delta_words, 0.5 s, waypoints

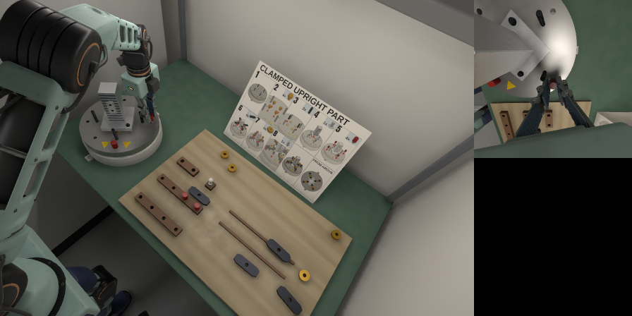R -212 704 617, 0 100 0, 42 -1 91, 17. Base. Camera 821, 10 83 55, 99 -12 0

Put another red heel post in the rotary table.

R down 11 close 17
